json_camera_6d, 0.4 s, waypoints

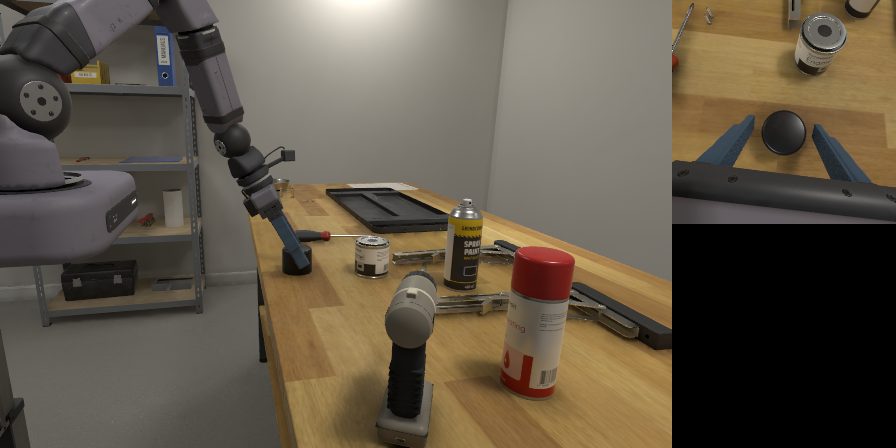R -80 64 927, 46 84 30, 19 24 -95, 92. Camera 327, 2 -97 -24
{"arm": {"position": [-0.080, 0.064, 0.927], "rotation": [0.870, -0.491, 0.049, 0.189, 0.240, -0.952], "gripper": 0.092}}

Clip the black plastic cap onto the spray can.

{"arm": {"position": [-0.080, 0.073, 0.928], "rotation": [0.870, -0.492, 0.048, 0.189, 0.241, -0.952], "gripper": 0.057}}
